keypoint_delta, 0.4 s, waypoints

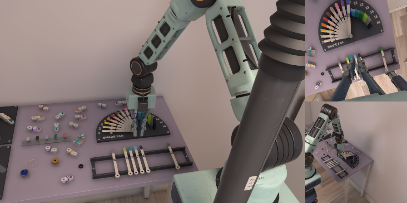R 11 737 837, 0 100 1, 98 0 19, 11. Base. Camera 1626, 5 58 81, 100 -9 0

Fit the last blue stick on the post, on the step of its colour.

R506550459500499497499499500
